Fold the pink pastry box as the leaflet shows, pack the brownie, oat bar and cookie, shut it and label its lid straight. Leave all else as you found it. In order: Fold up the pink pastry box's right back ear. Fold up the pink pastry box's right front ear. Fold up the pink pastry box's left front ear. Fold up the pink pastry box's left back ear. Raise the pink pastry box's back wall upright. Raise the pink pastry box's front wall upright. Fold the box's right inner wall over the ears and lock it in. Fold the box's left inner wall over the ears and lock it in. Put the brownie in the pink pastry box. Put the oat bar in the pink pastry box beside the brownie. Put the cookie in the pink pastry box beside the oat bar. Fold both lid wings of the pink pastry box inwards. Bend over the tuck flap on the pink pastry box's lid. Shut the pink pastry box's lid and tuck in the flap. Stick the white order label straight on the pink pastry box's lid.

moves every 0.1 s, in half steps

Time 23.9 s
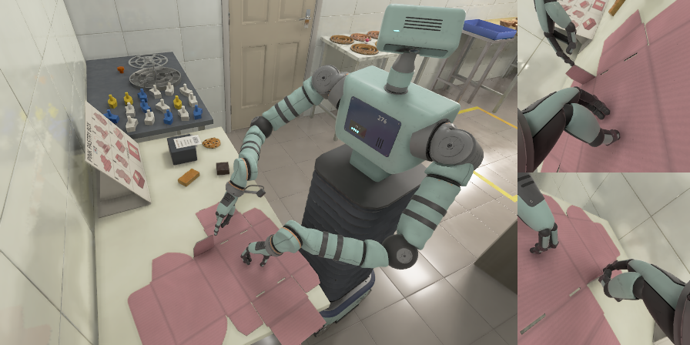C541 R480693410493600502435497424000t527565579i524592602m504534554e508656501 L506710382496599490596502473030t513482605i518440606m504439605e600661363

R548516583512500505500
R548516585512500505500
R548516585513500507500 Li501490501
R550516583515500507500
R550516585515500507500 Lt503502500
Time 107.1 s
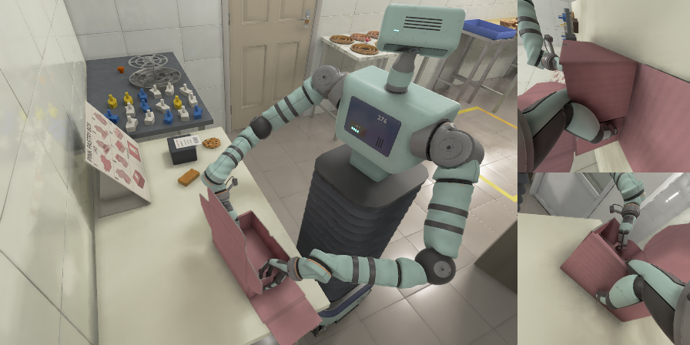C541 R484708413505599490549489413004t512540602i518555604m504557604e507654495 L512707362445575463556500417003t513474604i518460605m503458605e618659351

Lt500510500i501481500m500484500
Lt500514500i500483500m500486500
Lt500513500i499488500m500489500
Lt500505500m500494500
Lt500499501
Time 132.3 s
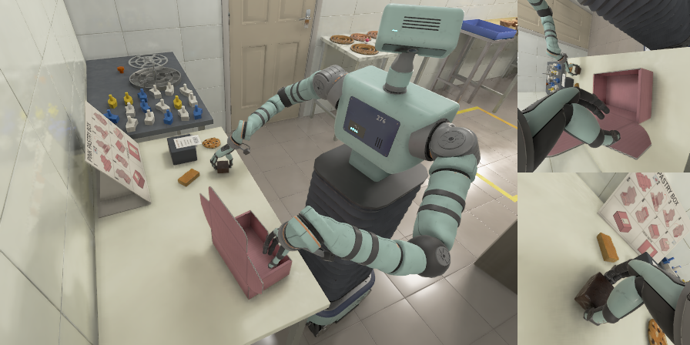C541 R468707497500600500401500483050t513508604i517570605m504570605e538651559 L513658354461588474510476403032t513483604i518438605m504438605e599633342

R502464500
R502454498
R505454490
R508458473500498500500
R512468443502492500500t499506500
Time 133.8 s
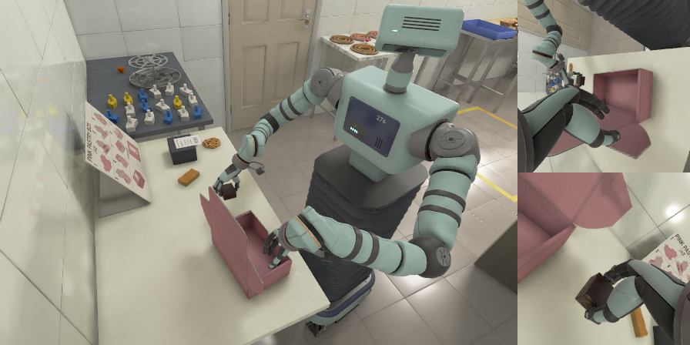C541 R479688438500600500409500459047t512510605i518569606m504569606e518663521 L513658353461588474510476403032t513483604i518438605m504438605e599633342

R522482402500488500500e478500413
R522482402500488500500e484496411
R522482402498488500500e488492413
R522482404498488500500e490488414
R522484406498488500500e493484418
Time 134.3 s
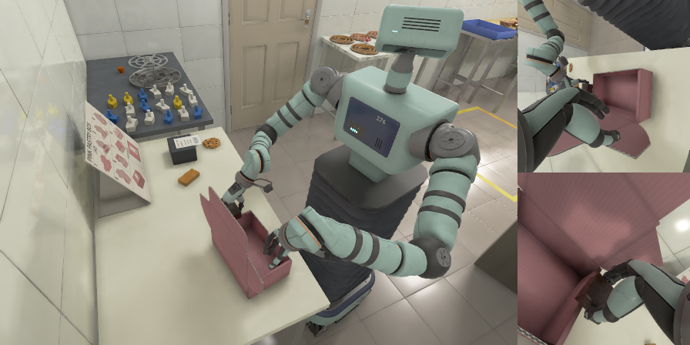C541 R485684411500600501414500449046t512510605i519568606m504568606e514662496 L513658353461588474510476403032t513483604i518438605m504438605e599633342

R519502421498490500500e498484434
R514526441498492500500
R508560471
R502584494
R500576504
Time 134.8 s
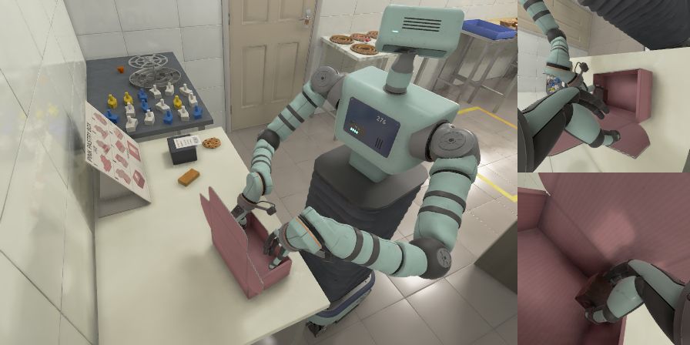C541 R487699399500600501416500445046t512510605i519568606m504568606e516661486 L513658353461588474510476403032t513483604i518438605m504438605e599633342

R500558506
R500542506
R500530504
R500514504
R502502504
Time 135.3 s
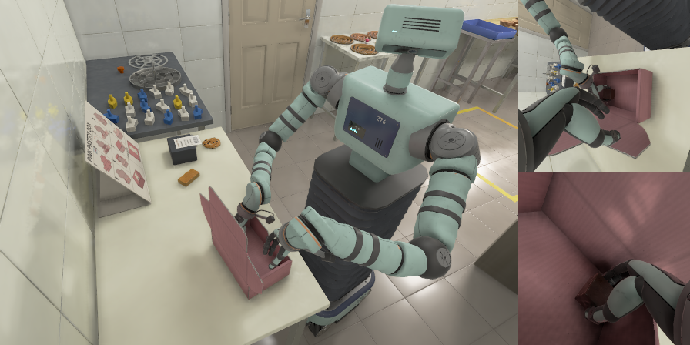C541 R487708400500600500416500445046t512510605i519568606m504568606e518663487 L513658353461588474510476403032t513483604i518438605m504438605e599633342

hold
hold
R500496502
hold
R500496502
R498496504
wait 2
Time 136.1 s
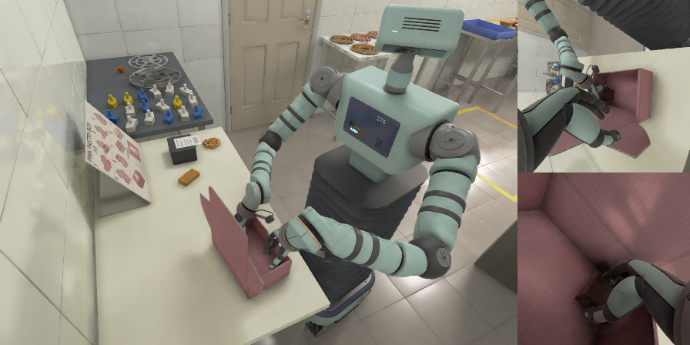C541 R487708400500600500416500445046t512510605i519568606m504568606e518663487 L513658353461588474510476403032t513483604i518438605m504438605e599633342

hold
Rt500502500i500499500m500499500
Rt501500500i500499500m500499500
Rt500499500i500501500m500501500
Rt500498500i500502500m500502500
Rt500498500i500503500m500503500
Rt500497500i500503500m500503500
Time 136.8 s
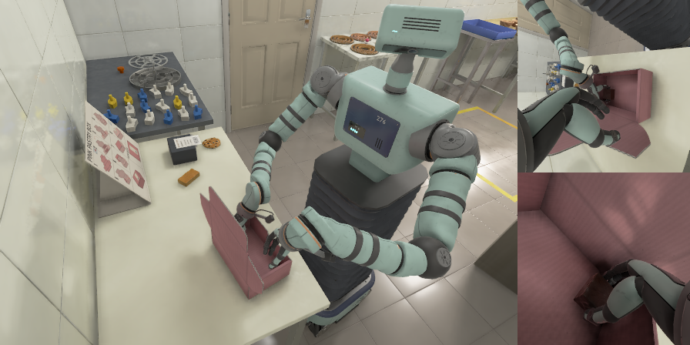C541 R487708400500600500416500445051t513507605i519571606m504571606e518663487 L513658353461588474510476403032t513483604i518438605m504438605e599633342

Rt500492500i500508500m500509500
Rt500493500
Ri499505500
hold
hold
hold
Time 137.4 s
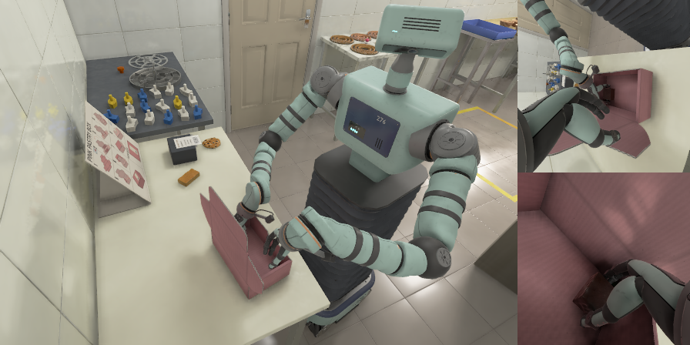C541 R487708400500600500416500445066t513500605i518578606m504579606e518663487 L513658353461588474510476403032t513483604i518438605m504438605e599633342

R502450502t500502500m500499500e488488499
R500406502t500511501i500494501m500496500e480480495
R497398508500502500500t500503500i500499500m500499499e482480495
R489412521500506500500t500511500i500493500m500496499e484486499
R471450548502518500500t500495499i500503499m500501500e491496519
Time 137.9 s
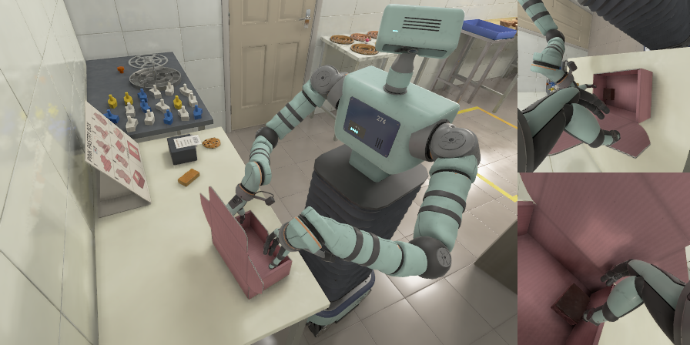C541 R485687403500600500414500449054t513508605i518573606m504576605e514660488 L513658353461588474510476403032t513483604i518438605m504438605e599633342

R453488573502530500500i500503499e496506536
R444506588500536500500e499510548
R442510592500536500500m500501500e501510550
R442510592500536500500e501506546
R442510590502536502500e501502542
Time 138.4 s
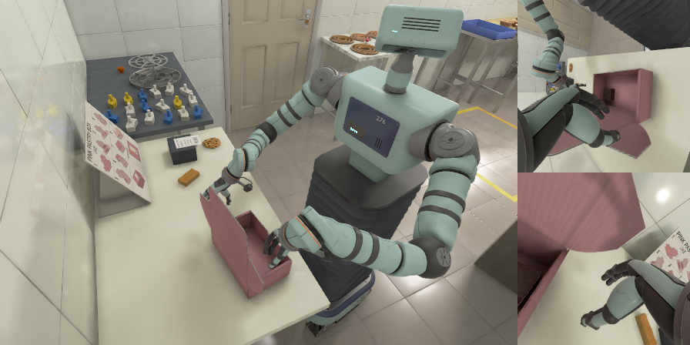C541 R469689427500600500402500480064t513501604i518578605m504578605e514662501 L513658354461588474510476403032t513483604i518438605m504438605e599633342

R442510590502538502500e501500538
R442510590500538500500e500498536
R442510590500536500500e498496534
R442510590502536502500e498494530
R444512590502536502500e496492526
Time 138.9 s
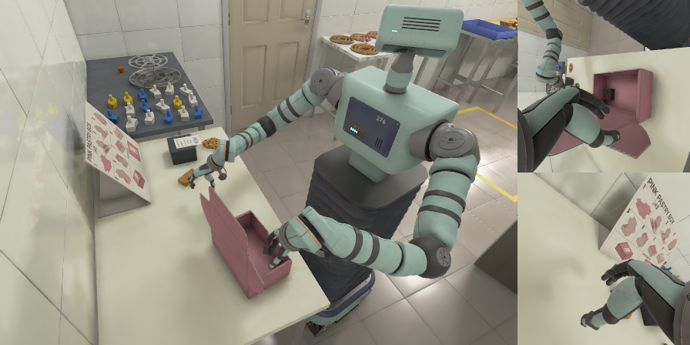C541 R452693452500600500401500515064t513501604i518578605m504578605e514662511 L513658353461588474510476403032t513483604i518438605m504438605e599633342

R444510590500536500500
R444510590500536500500
R444510590500536502500
R442508590502536502500
R447508582502534500500e480478505
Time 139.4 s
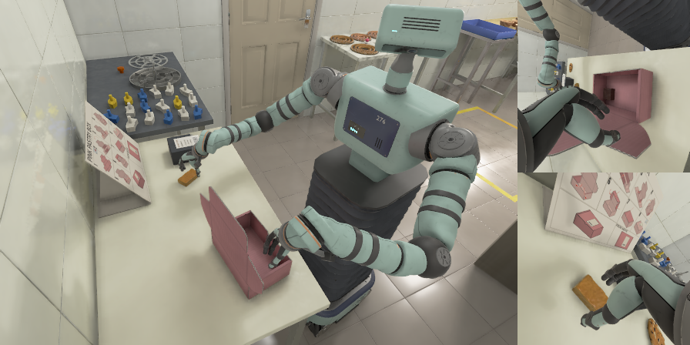C541 R436697477501600500412501548064t513501604i518578605m504578605e512659517 L513658354461588474510476403032t513483604i518438605m504438605e599633342

R469504550500520502500
R491498517500506502500
hold
hold
hold
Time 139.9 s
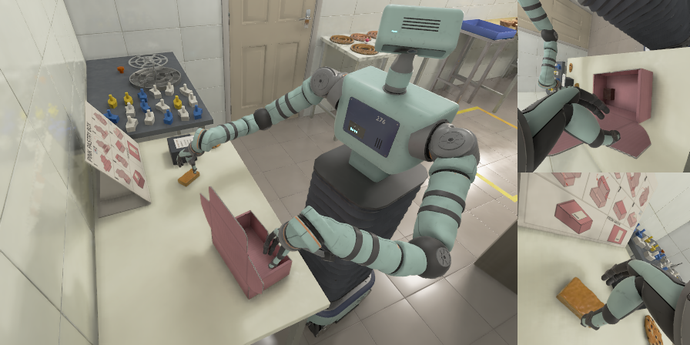C541 R433698481500600500415500553064t513501604i518578605m504578605e511657518 L513658354461588474510476403032t513483604i518438605m504438605e599633342

hold
hold
R504496498
hold
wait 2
R502526500
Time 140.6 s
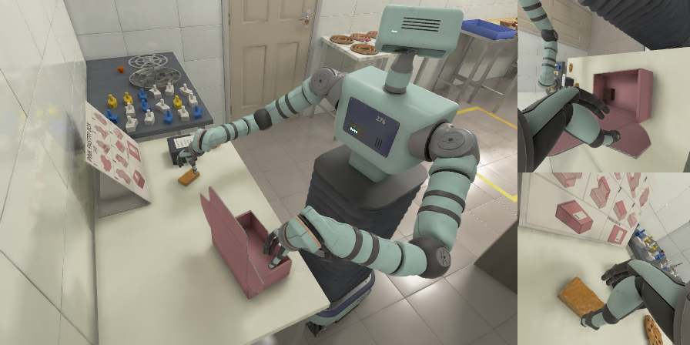C541 R433697481500600500415500553064t513501604i518578605m504578605e511657517 L513658354461588474510476403032t513483604i518438605m504438605e599633342

R502552500
R502554500
R502542500
R502522500
hold
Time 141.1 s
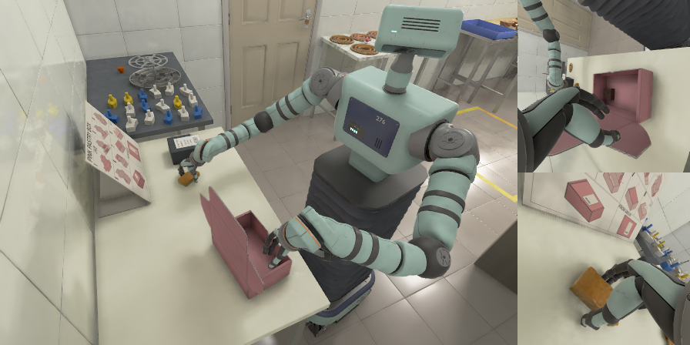C541 R433710481500600500415500553064t513501604i518578605m504578605e512659515 L513658354461588474510476403032t513483604i518438605m504438605e599633342

hold
hold
Rt500503500i500496500m500497500
Rt500506500i500494500m500495500
Ri500494500m500495500
Rt500505500i500494500m500495500
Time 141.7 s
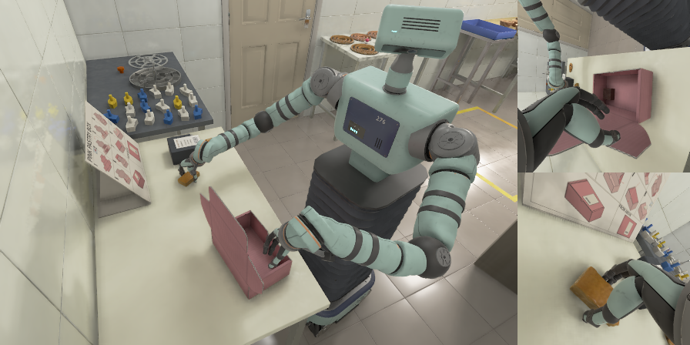C541 R433710481500600500415500553054t513506604i518571605m504573605e512659515 L513658354461588474510476403032t513483604i518438605m504438605e599633342

Rt500505500i500494500m500495500
Rt500505500i500495500m500495500
Rt500505500i500495500m500495500
Rt500499500i500500501m500495500
Rt500499500m500499500
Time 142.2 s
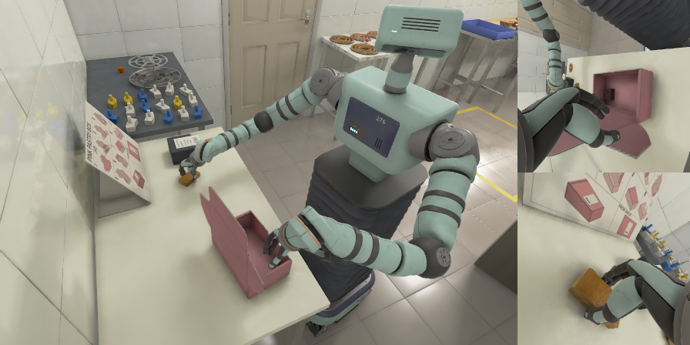C541 R433710481500600500415500553046t513509604i518567606m504566606e512659515 L513658354461588474510476403032t513483604i518438605m504438605e599633342

Rt500505500i500497500
Rt500508500i500495499
Rm500498499
Rt500507499i500496499m500497499
hold
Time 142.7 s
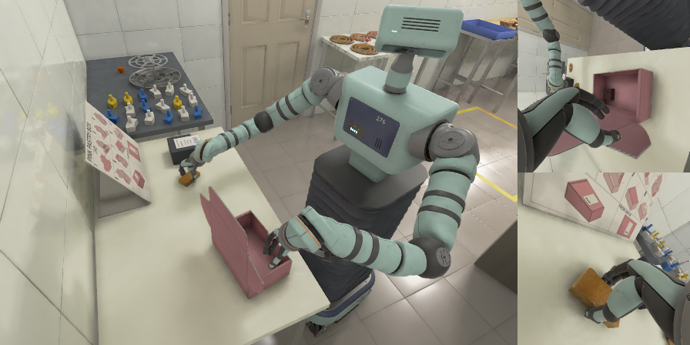C541 R433710481500600500415500553043t512511604i518566605m504567605e512659515 L513658354461588474510476403032t513483604i518438605m504438605e599633342

hold
R502492502i500496500
R502488500
R502482500
R504476500
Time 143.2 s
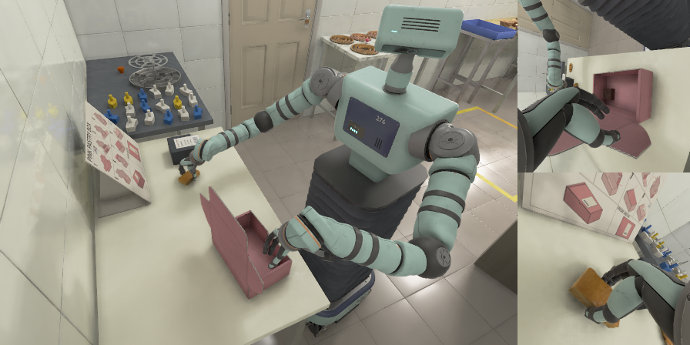C541 R433708481500600500415500553043t512511604i518566605m504567605e512659516 L513658354461588474510476403032t513483604i518438605m504438605e599633342

R504464502
R504454500
R507454491500496500500
R515460481500490500500e496494504
R526468468500478500500e501498510
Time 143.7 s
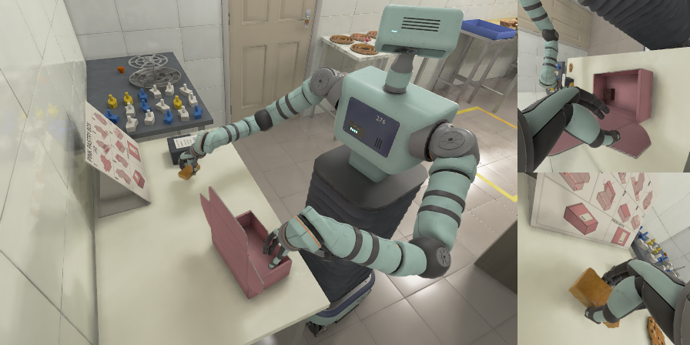C541 R435697478500600500412500548043t512511604i518566605m504567605e512658517 L513658354461588474510476403032t513483604i518438605m504438605e599633342

R537478457500468500500e507502512
R543484451500464500500e509504511
R543484449500464500500
R545486449500462500500
R545486447500462500500
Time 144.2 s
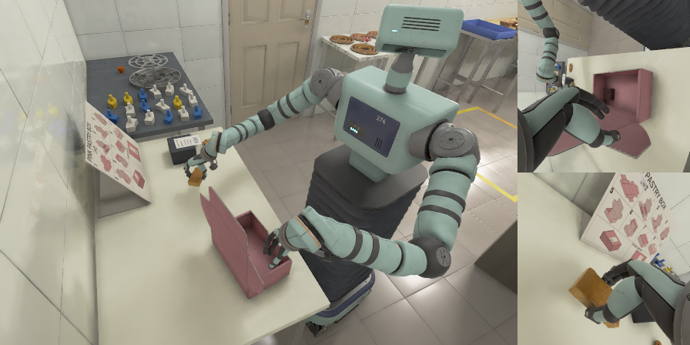C541 R447694464499600501401499514043t512511604i518566605m504567605e514659521 L513658354461588474510476403032t513483604i518438605m504438605e599633342

R543486447500464498500
R543484447498464498500
R543484449498462500500
R543484449500462500500e492492499
R543484449500464500500
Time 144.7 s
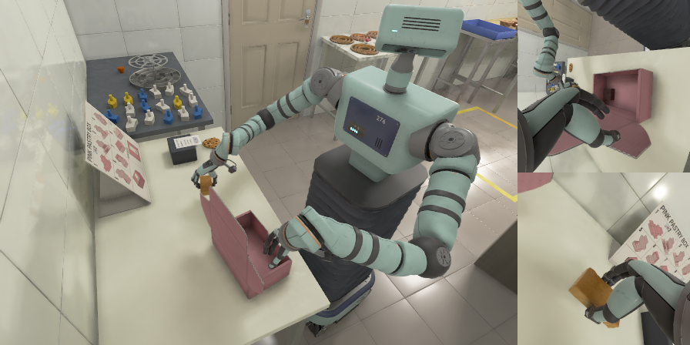C541 R458691449499600501402500479043t512511604i518566605m504567605e514659521 L513658354461588474510476403032t513483604i518438605m504438605e599633342

R543486449500464498500
R543486447500462498500t501506500
R543486447498462500500
R539488455498464500500
R536490462500464498500
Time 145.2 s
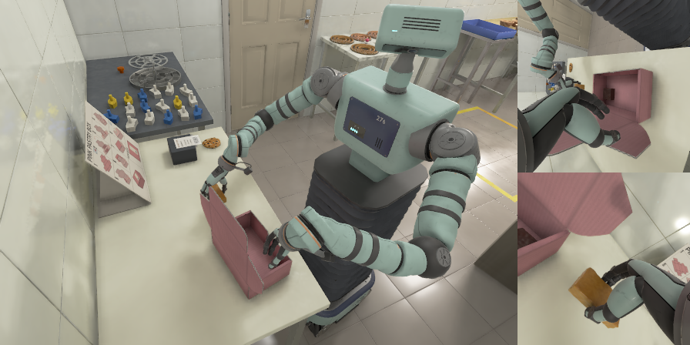C541 R469688435500600500416500446043t513511604i518566605m504567605e512658518 L513658353461588474510476403032t513483604i518438605m504438605e599633342

R532490464500462500500
R530492466498462500500
R530494466498464498500
R530492466500464500500
R530492466500462500500
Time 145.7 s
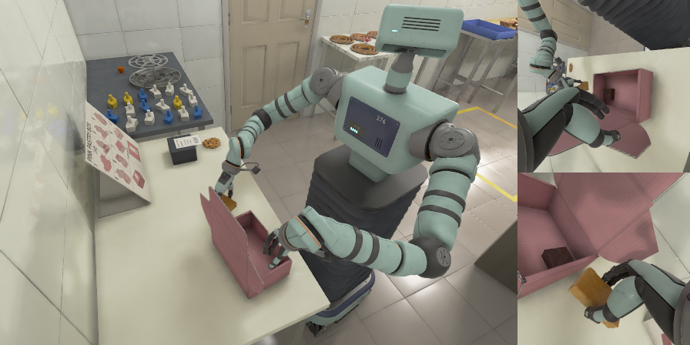C541 R477687425499600500440500420043t513511605i518566605m504567605e510656515 L513658354461588474510476403032t513483604i518438605m504438605e599633342

R530494466500462500500
R530492468500464500500
R530492468500464498500
R530492466498464498500
R530494466498464500500
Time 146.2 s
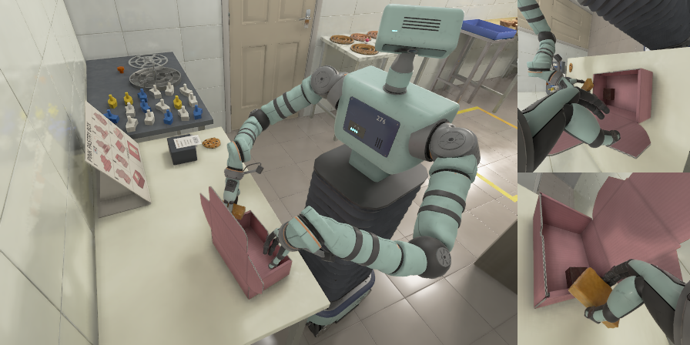C541 R485686416500600500472500404043t513511605i518566605m504567605e507653510 L513658353461588474510476403032t513483604i518438605m504438605e599633342

R530494468500462500500
R530492468500462500500
R530494466500464500500
R530494466500464500500
R530492468500464500500
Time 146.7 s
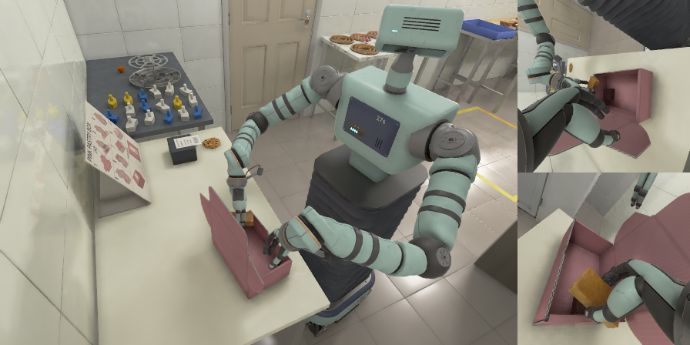C541 R493685406500600500508501400043t513511605i518566605m504567605e505651501 L513658353461588474510476403032t513483604i518438605m504438605e599633342

R530492468500464500500
R530494466500462500500
R532494466500462498500
R530492468498464498500
R528494470498466500500
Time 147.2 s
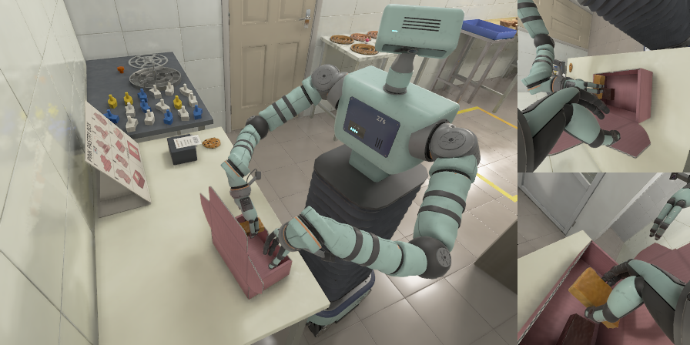C541 R501684396500600500542500409043t513511605i518566605m504567605e504648488 L513658353461588474510476403032t513483604i518438605m504438605e599633342

R526510474500470500500
R521530479500476500500
R511560487500486500500
R504584498
R502580504
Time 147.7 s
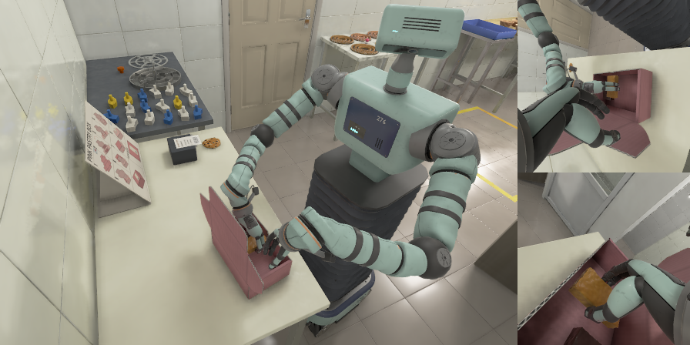C541 R504700392501600500556500417043t513511605i518566605m504567605e510652480 L513658353461588474510476403032t513483604i518438605m504438605e599633342

R502560504
R500540506
R499526508
R498512506
hold
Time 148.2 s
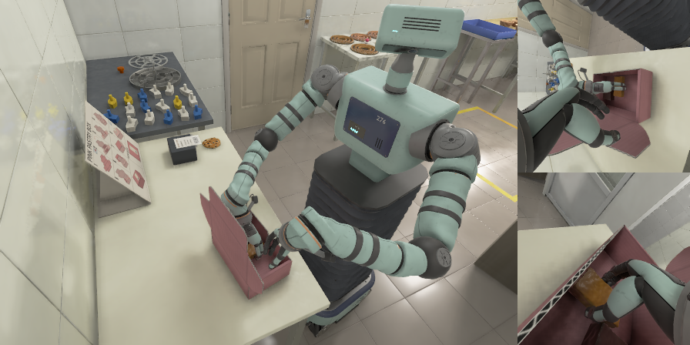C541 R504709393500600500555500417043t513511605i518566605m504567605e513655479 L513658353461588474510476403032t513483604i518438605m504438605e599633342

hold
hold
hold
R500496504
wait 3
Rt500503500i500498500m500499500
Rt499500500i500499500m500499500
Rt500499500i500501500m500501500
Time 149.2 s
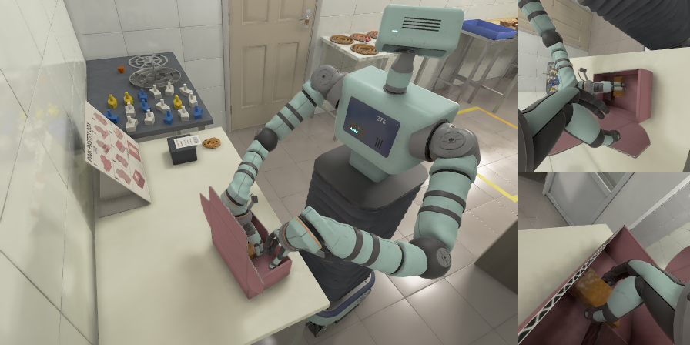C541 R503709393500600500555500417044t513510605i518566606m504567605e513656479 L513658353461588474510476403032t513483604i518438605m504438605e599633342

Rt500498500i500502500m500502500
Rt500498500i500503500m500503500
Rt500497500i500503500m500503500
Rt500497500i500505500m500504500
hold
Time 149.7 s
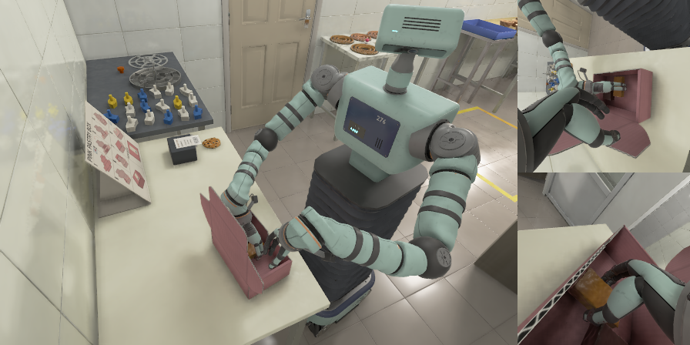C541 R503709393500600500555500417053t513506605i518572606m504571605e513655479 L513658353461588474510476403032t513483604i518438605m504438605e599633342

hold
Rm500501500
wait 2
R502452502
R502406502
R502392504
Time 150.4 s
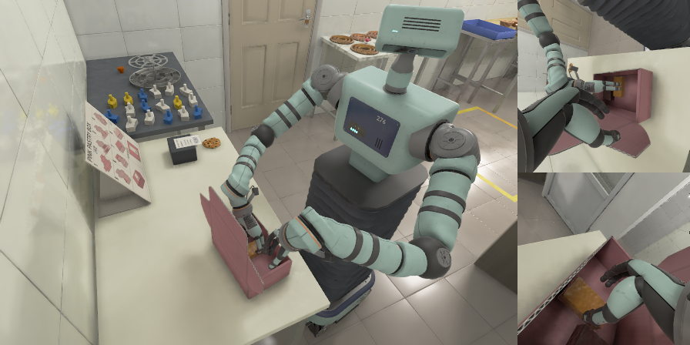C541 R504696393500600500555500417055t513505605i518573606m504573605e510653481 L513658353461588474510476403032t513483604i518438605m504438605e599633342

R502400502
R502438502
R500478502
hold
hold
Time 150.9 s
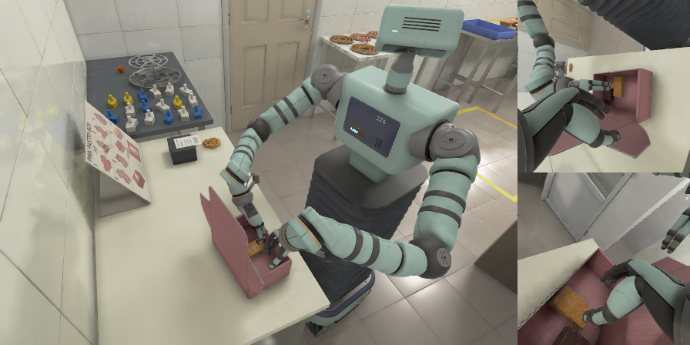C541 R504686393500600500555500417055t513505605i518573606m504573605e506647482 L513658353461588474510476403032t513483604i518438605m504438605e599633342

R502496502
hold
Rt500499500i500502499m500501500
Rt500490499i500512497m500507499
Rt499478496i500525492m500519496
Rt500470489i500530488m500528491
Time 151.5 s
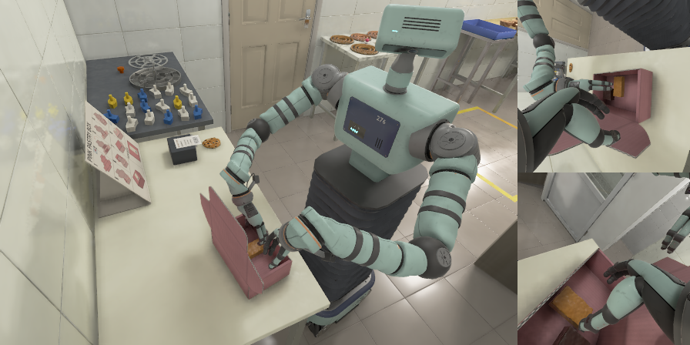C541 R504686393500600500555500417081t512490603i518591601m503586603e506647482 L513658353461588474510476403032t513483604i518438605m504438605e599633342

Rt500475487i500523488m500527489
Rt500484488i500513491
Rt500493493m500511493
Rm500505496
hold
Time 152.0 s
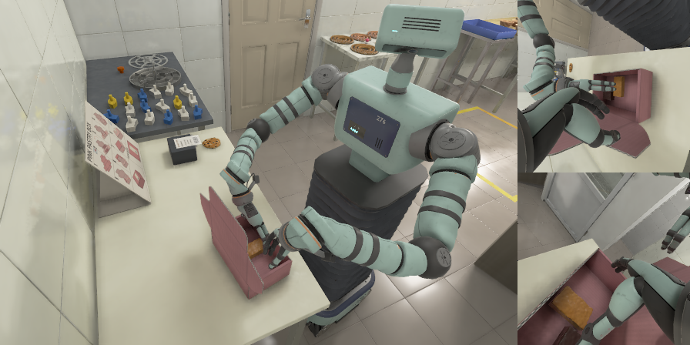C541 R504686393500600500555500417081t512469589i518609590m503610591e506647482 L513658353461588474510476403032t513483604i518438605m504438605e599633342

R495498520500508500500t500505505i500495505m500493506
R488498555498522502500t500510508i500489509m500489509
R481498577498532502500t500507507i500499501m500500499e496522590
R480498586500536500500t501509505i499494502m500498499e502520592
R478500586500536500500t500498498i500495503m500496503
